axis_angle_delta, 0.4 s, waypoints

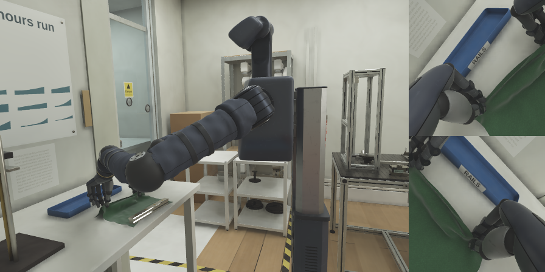R 571 7 31, 0 0 -100, 100 5 0, 0, tips 13 38 125, 17 51 126, 4 49 125, -13 47 121, -27 49 109. L 614 161 48, 0 0 -100, -87 49 -1, 0, tips 15 -38 125, 21 -49 125, 5 -47 126, -13 -47 122, -27 -49 109. Base. Camera 1 976 421, 26 -95 -14, -97 -26 -4

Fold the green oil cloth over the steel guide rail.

right position: -0.8 0.2 1.7; rotation: -0.97 0.23 -0.08 0.1; thumb: 0.5 2.4 -1.0; index: 0.2 -1.6 -0.6; middle: 0.1 -0.6 -0.3; ring: 0.0 0.0 0.0
left position: 0.0 0.0 0.0; thumb: 0.3 -2.4 -1.0; index: -0.2 1.4 -0.6; middle: 0.0 0.6 -0.3; ring: 0.0 0.0 0.0; little: 0.0 -0.1 0.0
base: 0.0 0.0 0.0
